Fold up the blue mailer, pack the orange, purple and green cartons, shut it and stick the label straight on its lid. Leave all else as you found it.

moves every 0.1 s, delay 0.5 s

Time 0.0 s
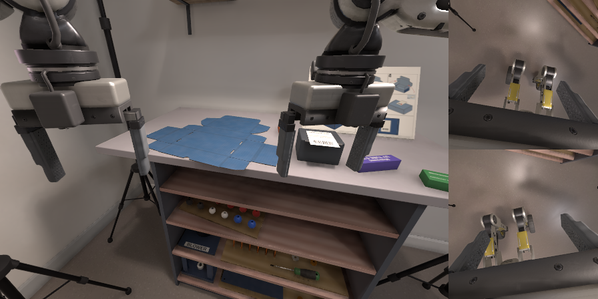C526 R538540312500600500599500514110e602498281 L456539307500600500599500515110e400496263

hold
R500497500 L500497500
R500490500e500491500 L500490500e500491500
R500482500e500482500 L500481500e500482500
R500476500e500477500 L500476500e500477500
R500476500e499477500 L500476500e501477500
R500478500e500478500 L500479500e500478500
R500485500e501481500 L500485500e499481500
R500494500 L500494500
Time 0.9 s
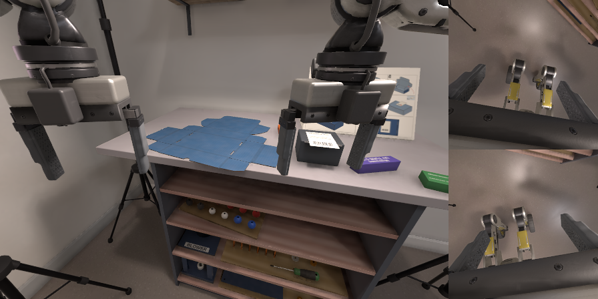C526 R538539312500600500599500514110e602499281 L456538307500600500599500514110e400497263

hold
hold
hold
hold
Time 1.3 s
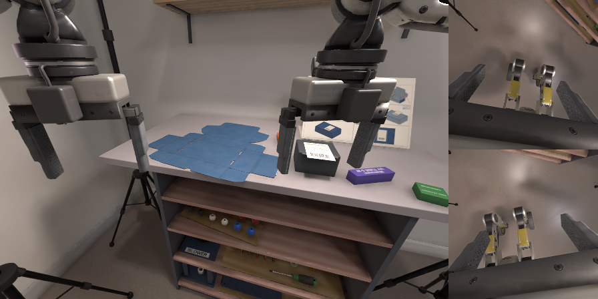C526 R538539312500600500599500514110e602498281 L456539307500600500599500514110e400496263

B500500502
B500500512
B500500530
B500500547
B500500556
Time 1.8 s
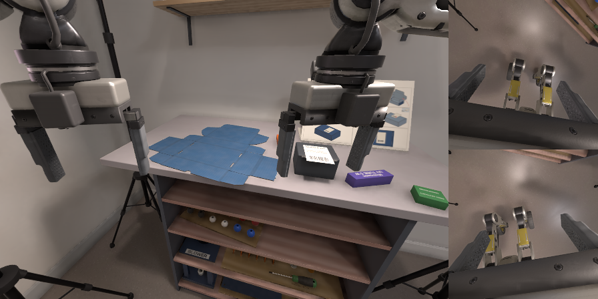C526 R538540312500600500599500514110e602498281 L456539307500600500599500514110e400496263

R499500500 L499500499 B500500554
B500500544
L500499500 B500500527
hold
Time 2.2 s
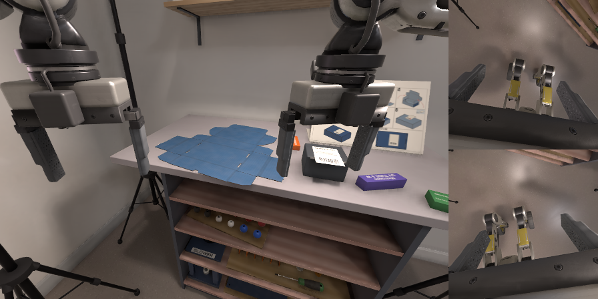C526 R538540312500600500599500514110e603498279 L456539307500600500599500514110e401496265

R502500500 L502500501
hold
hold
hold
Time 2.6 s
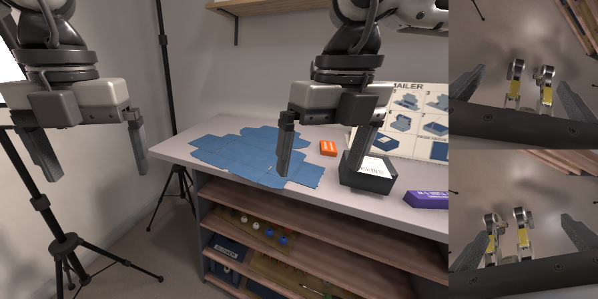C526 R538540312500600500599500514110e603498280 L456539307500600500599500515110e400496264

R514500502500500500460 L521492506500500500460
R527500504500500500460 L542484512500500500460
R535501505500500500460 L554480515500500500460e547483522
R533500504500500500460 L552481515500500500460e550485519
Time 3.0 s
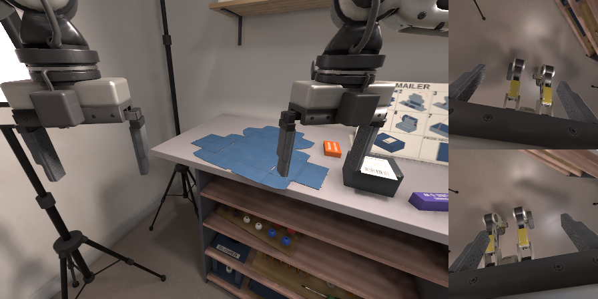C526 R538540312500600500599500514110e602498281 L456539307500600500599500514110e400496263

R532499504500500500464 L550480515e552489517
R531500504 L548482514e549493514
R520500503 L530489509
R506500501 L510497503
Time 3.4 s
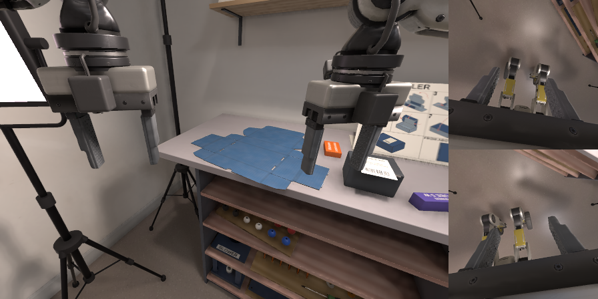C526 R545540313500600500599500514066e605501279 L467535310500600500599500514057e407493268

hold
L499500500
R502500500 L503498499
R506500501 L520493496
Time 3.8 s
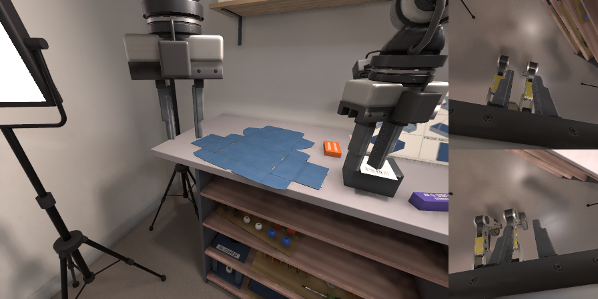C526 R559540315499600500599501514030e613507274 L488527317500600499599500514030e429489275

R512500502 L540488493
R516500502 L551485492
R516500502 L551485491
R515500502 L550485491
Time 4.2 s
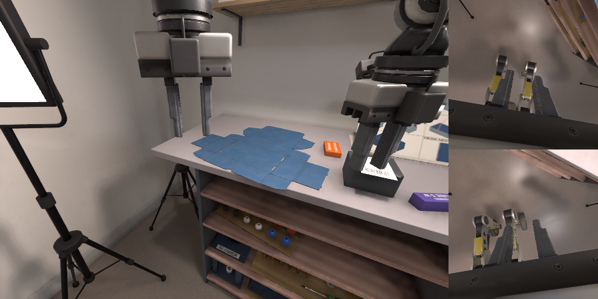C526 R560540315500600500599500514030e614508274 L489526317500600500599500514030e432488276

R514500502 L547486492
R509500501 L530491495
R503500501 L510497498
hold
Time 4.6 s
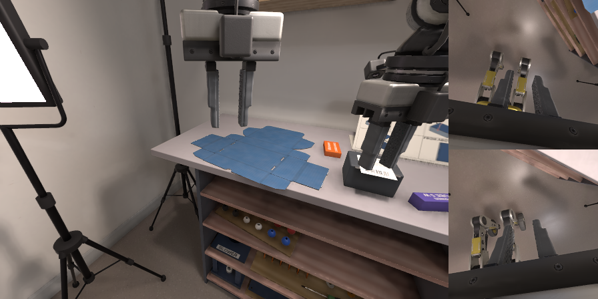C526 R564540316499600500599501514030e616510272 L505521314500600500599500514030e445487277

hold
hold
B507500505
B520500514
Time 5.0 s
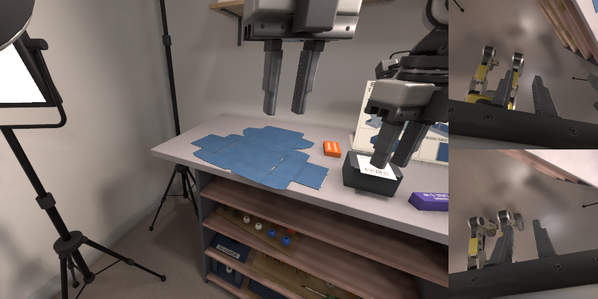C526 R569540317499600500599501514030e618512271 L521517311500600500599500514030e466488274

B535501525
B546501534
B555502541
R499500501 B561502544
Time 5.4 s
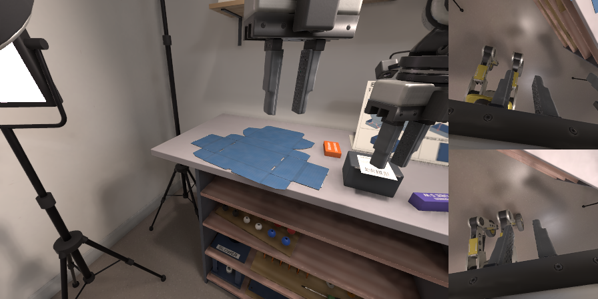C526 R569540317500600500599500514030e618512271 L521517311500600500599500514030e465488275

L499500501 B563503546
B561503545
L499500499 B555502541
B546501534
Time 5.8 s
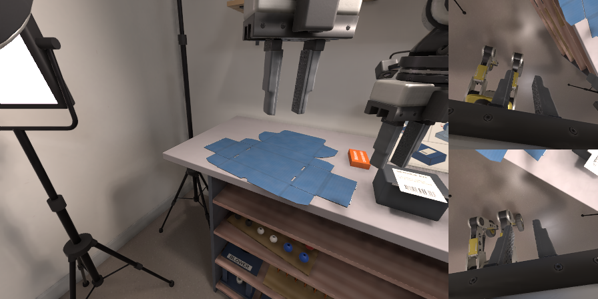C526 R569540317500600500599500514030e619512266 L521517312500600500599500514030e466488272

B535501526
B522501517
R501499498 L501499498 B509501505
B507500491
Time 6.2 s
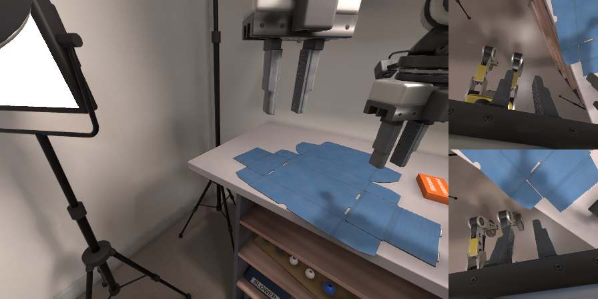C526 R569540317500600500599500514030e619512266 L521517312500600500599500514030e467488272

B514499476
R501501501 L501501502 B527499461
B537498448
B545498438
